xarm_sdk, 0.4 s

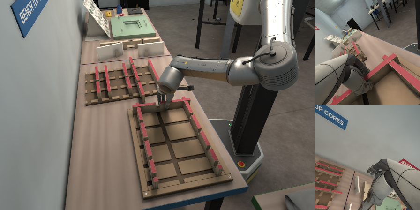R 597 -110 1356, 0 0 -100, 100 0 0, 104, tips 9 -10 133, 25 112 135, 7 113 135, -11 113 131. L 438 351 886, 3 -2 -100, -20 98 -2, 10, tips 16 -38 134, 25 -64 135, 6 -63 135, -12 -62 131. Base. Camera 428 1145 1526, 5 -78 -63, -100 -6 -1
right.set_servo_cartesian([596.7, -109.6, 1356.4, -179.9, 0.1, 90.0])
right.set_gripper_position(850)
right.move_thumb(8.8, -10.0, 133.1)
right.move_index(24.9, 112.2, 134.9)
right.move_middle(6.5, 112.7, 135.3)
right.move_ring(-11.4, 113.1, 131.3)
left.set_servo_cartesian([437.9, 350.7, 886.1, -178.8, 1.4, -168.3])
left.set_gripper_position(81)
left.move_thumb(16.4, -37.5, 133.8)
left.move_index(25.1, -64.0, 135.1)
left.move_middle(6.4, -63.2, 135.3)
left.move_ring(-12.1, -61.8, 130.9)
base.move(0.0, 0.0, 0.0)

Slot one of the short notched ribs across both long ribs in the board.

right.set_servo_cartesian([596.3, -109.6, 1356.6, -179.9, 0.0, 90.0])
left.set_servo_cartesian([437.9, 350.1, 877.5, -178.8, 1.3, -168.2])
left.set_gripper_position(0)
left.move_thumb(16.4, -63.5, 123.8)
left.move_index(23.1, -50.0, 130.1)
left.move_middle(6.5, -55.1, 132.3)
left.move_ring(-11.7, -58.2, 129.8)
base.move(0.0, 0.1, 0.0)
